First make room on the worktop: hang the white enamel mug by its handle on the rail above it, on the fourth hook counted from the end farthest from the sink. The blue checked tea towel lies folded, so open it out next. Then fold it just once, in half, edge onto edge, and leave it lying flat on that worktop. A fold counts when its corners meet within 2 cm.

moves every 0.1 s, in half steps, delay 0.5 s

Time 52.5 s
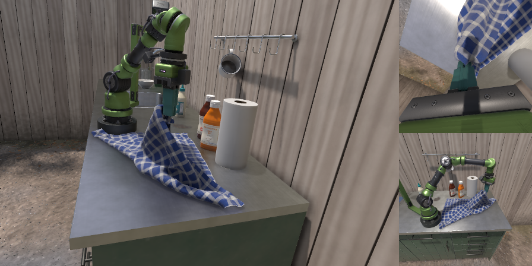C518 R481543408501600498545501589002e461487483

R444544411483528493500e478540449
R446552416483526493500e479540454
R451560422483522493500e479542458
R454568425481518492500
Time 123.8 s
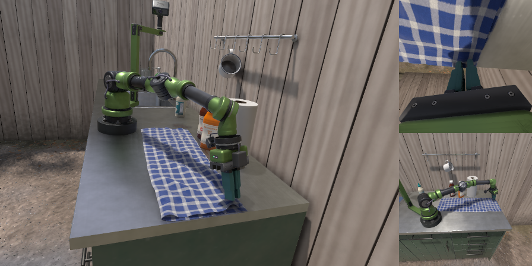C518 R531585389520595476578500563010e474529466

R454480528506500506500
R471490518
R487496509501500503500
hold
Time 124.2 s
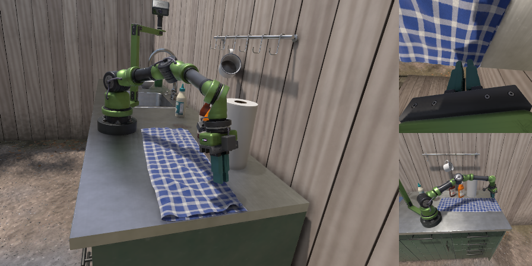C518 R518578396515597482578500563010e478515476

hold
hold
hold
R507512492494494492500
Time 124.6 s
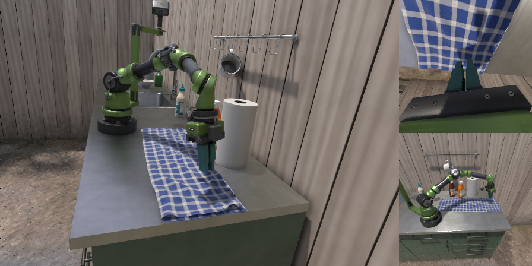C518 R513576400513598484578500563010e477508481

R517522484484486483505
R527532479477478474500
R532538477472472468508
R531542474469472465500e482486484
R530538476470476468500e476492470
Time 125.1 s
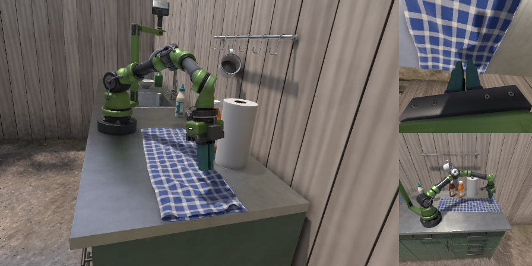C518 R513576399514598483577500564010e477508481

R527534479479484479500
R526528483488492490500
R528522485495496496500
R530512484499498497500
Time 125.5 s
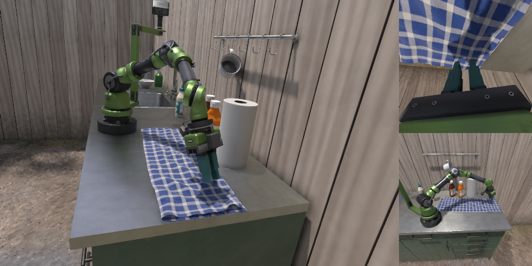C518 R519583395537588471565498576018e475505480

R533506483
R535502482
R537500482
R537498482
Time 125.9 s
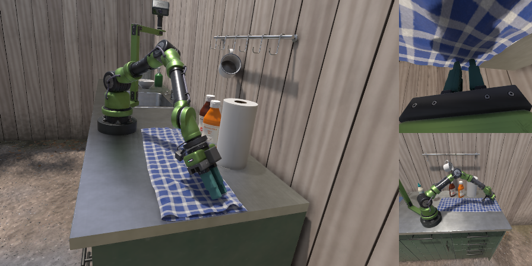C518 R525591391552578465556500583018e473508474

R537498482
R537500482
R534496483
R528490485
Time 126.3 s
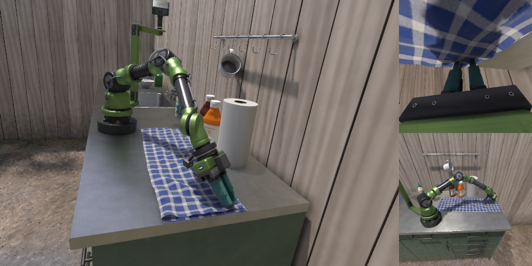C518 R533592387552578465556500583018e475516472

R513470493
R494450505501502503505
R466442521509504511500
R440448538516506522513
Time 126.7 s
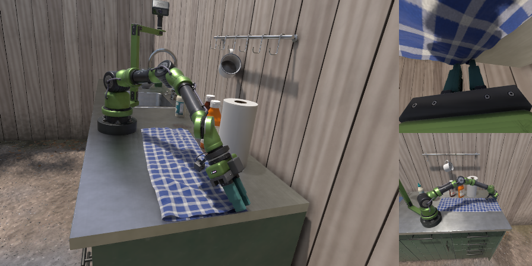C518 R542591382552578465556500583018e476526468

R419456552522510532500e511440545
R407460563524512539507e509448545
R406462561526512537500e503458537
R415466553523510534500
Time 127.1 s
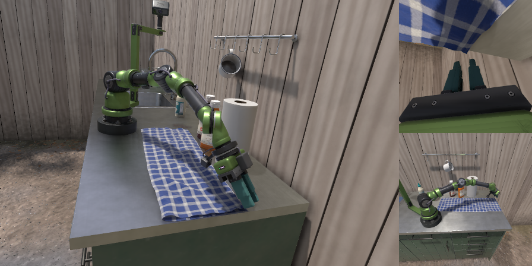C518 R540582384549581467557500582020e475521470

R440476540517506526500
R463486526512504516500
R481494513
R494500505503500503503
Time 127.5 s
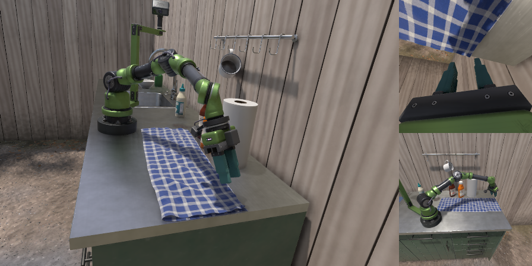C518 R524574394528593476562501578038e477509479

hold
R500502500500500500500
hold
hold
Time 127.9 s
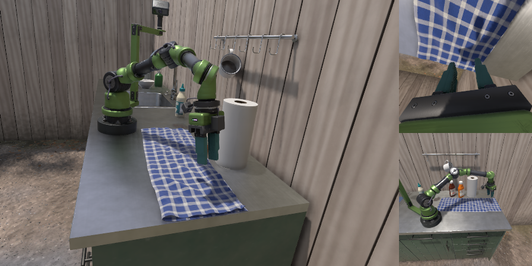C518 R512569402512598486566503575038e477506482

hold
R491492503502502501500
R479484508501504503510
R462468513503506503500
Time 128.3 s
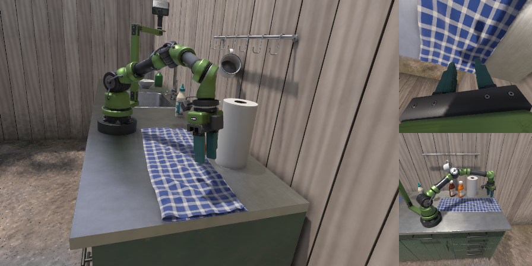C518 R512570402511598486566503575041e477506481

R446454519505508504510
R428442524507512504500
R420436528509514505511
R418434529509514505500e471452527
R418432529508514507511e471456527
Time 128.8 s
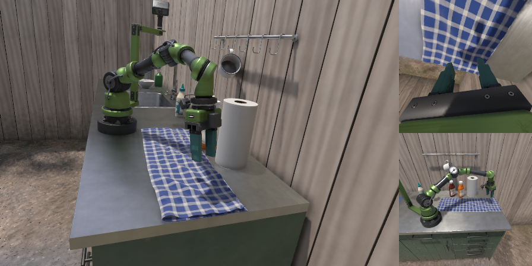C518 R508566404510599488568502574051e475502484

R418432529508514507500e466456523
R418434529509512505507e462458520
R425440527509512505500
R437448522506510506503
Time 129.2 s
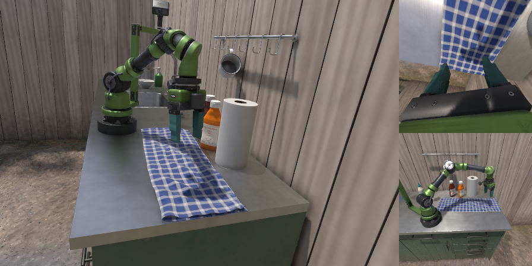C518 R493554408507599491574501568072e469491489

R454462515505508504500
R472478508
R486490504501502503500
hold
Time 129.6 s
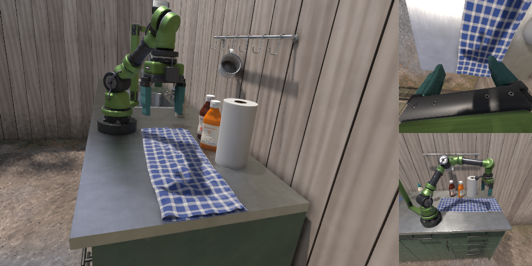C518 R476540415503600497580500560091e462482494

hold
hold
hold
hold
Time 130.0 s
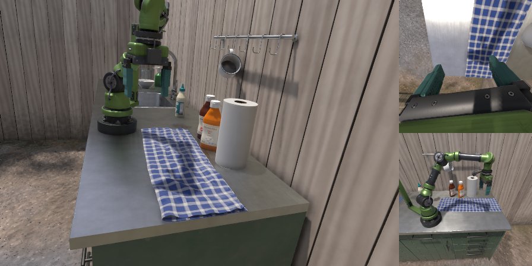C518 R467533418501600500583500556094e458479495

hold
hold
hold
hold
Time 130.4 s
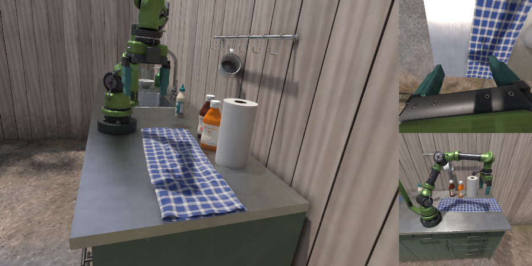C518 R467532418500600500583500556094e458479495

hold
hold
hold
hold
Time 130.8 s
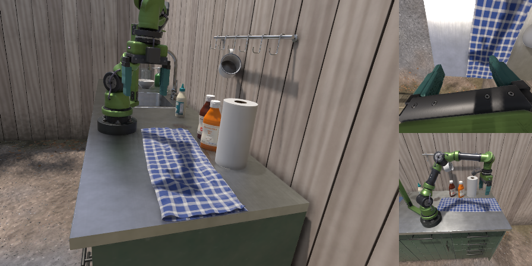C518 R467532418500600500583500556094e458479495

hold
hold
hold
hold
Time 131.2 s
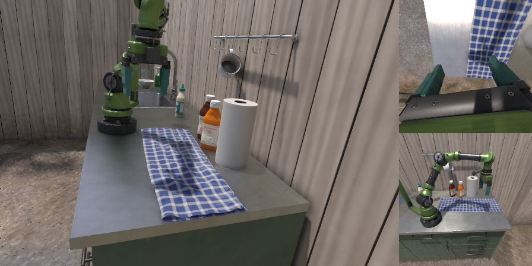C518 R467532418500600500583500556094e458479495

done
